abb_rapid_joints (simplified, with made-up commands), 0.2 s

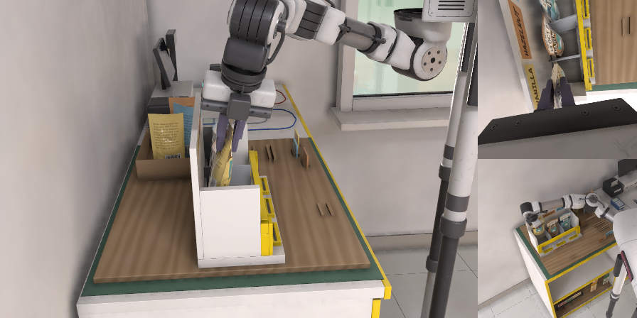R joints -39 111 -97 60 -84 106 161, 525 562 220, 29 -17 -94, -88 -42 -20, 13. Torso joints 627. Base. Camera 231 1289 527, 32 -86 -40, -94 -34 -3
MoveAbsJ [-39.3,110.9,-97.3,59.5,-84.4,106.5,161.5], v10, fine, tool0;
g_MoveTo 12.9;
Set_torso [626.7];
Set_base [0.0,0.0,0.0];

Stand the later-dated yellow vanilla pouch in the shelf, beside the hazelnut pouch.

MoveAbsJ [-38.0,107.9,-98.6,63.2,-85.6,103.0,164.0], v300, fine, tool0;
g_MoveTo 10.9;
Set_base [-0.2,0.1,0.0];
